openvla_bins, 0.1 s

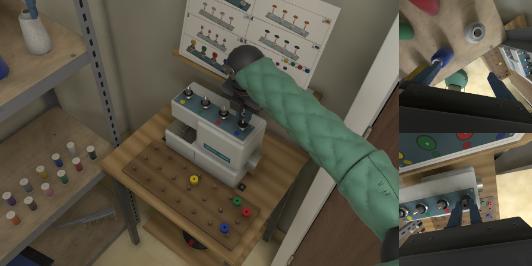R 122 -48 993, 9 51 86, 79 48 -37, 17. L -422 -261 785, -2 63 78, 100 -4 6, 110. Camera 1715, 2 -63 -78

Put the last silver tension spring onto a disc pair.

128 130 131 128 128 128 24 128 128 128 128 128 128 255
